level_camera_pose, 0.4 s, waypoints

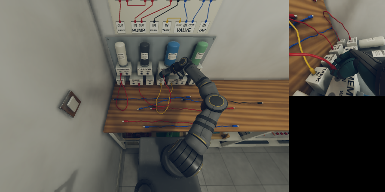R 160 534 623, 1 90 44, -100 0 2, 10, tips 12 28 104, 20 50 105, 5 51 105. Base. Head 0 52. Camera 1537, 0 79 61, 100 0 0
R540633406501590544400500502010t500500500i500500500m500500500 B500500500 E500500

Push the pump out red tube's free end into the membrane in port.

R540633406501590544400500502000t503515495i499492497m500493497
